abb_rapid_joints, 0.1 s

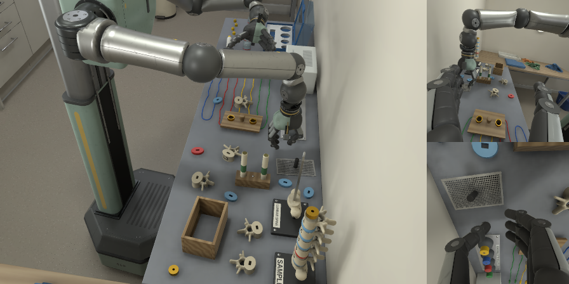R joints 89 9 -110 56 -68 17 -50, 643 -60 882, -3 13 -99, -99 -17 0, 26, tips 0 -22 145, 23 21 147, 0 21 147, -23 21 147. L joints 12 51 -4 107 -65 40 136, 473 166 1084, 9 -99 -7, -99 -10 12, 126, tips 0 76 145, 23 -74 147, 0 -74 147, -23 -74 147. Torso joints 765. Camera 683 -1062 1781, -20 70 -68, 96 27 0
T_ROB_R: MoveAbsJ [89.5,8.6,-110.0,55.6,-67.8,16.7,-49.8], vmax, fine, tool0;
T_ROB_R: g_MoveTo 25.5;
T_ROB_R: Set_thumb [0.0,-22.4,145.1];
T_ROB_R: Set_index [23.0,20.8,146.6];
T_ROB_R: Set_middle [0.0,20.8,146.6];
T_ROB_R: Set_ring [-23.0,20.8,146.6];
T_ROB_L: MoveAbsJ [11.7,50.6,-3.5,107.4,-64.9,40.2,135.9], vmax, fine, tool0;
T_ROB_L: g_MoveTo 126.1;
T_ROB_L: Set_thumb [0.0,75.8,144.9];
T_ROB_L: Set_index [23.0,-74.1,146.5];
T_ROB_L: Set_middle [0.0,-74.1,146.5];
T_ROB_L: Set_ring [-23.0,-74.1,146.5];
Set_torso [764.7];

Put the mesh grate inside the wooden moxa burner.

T_ROB_R: MoveAbsJ [89.3,7.6,-111.2,52.3,-67.7,18.4,-52.2], vmax, fine, tool0;
T_ROB_R: g_MoveTo 26.4;
T_ROB_R: Set_thumb [0.0,-22.4,145.2];
T_ROB_R: Set_index [23.0,21.1,146.7];
T_ROB_R: Set_middle [0.0,21.1,146.7];
T_ROB_R: Set_ring [-23.0,21.1,146.7];
T_ROB_L: MoveAbsJ [11.7,50.6,-3.6,107.3,-64.9,40.2,135.9], vmax, fine, tool0;
